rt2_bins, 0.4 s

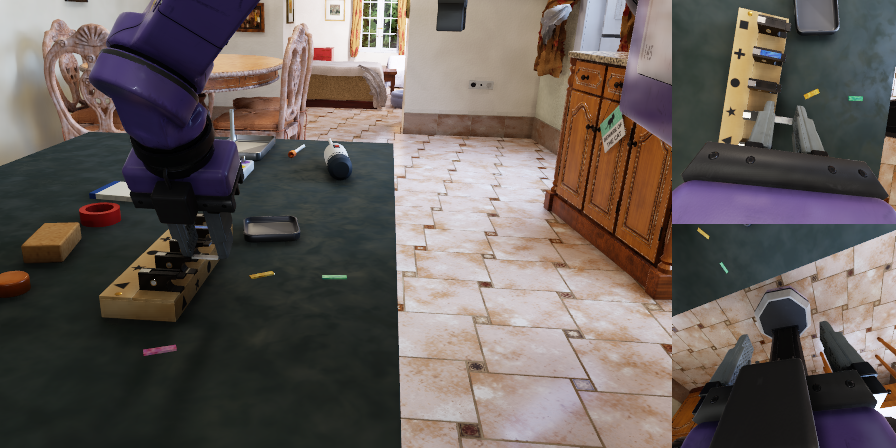R 353 -62 281, 0 0 -100, 0 -100 0, 94. L 578 168 58, 6 -49 -87, -99 -14 0, 27. Camera 318 694 284, 21 -92 -34, -97 -23 2

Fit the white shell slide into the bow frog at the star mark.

0 128 128 128 128 128 128 0 130 128 128 128 128 128 188
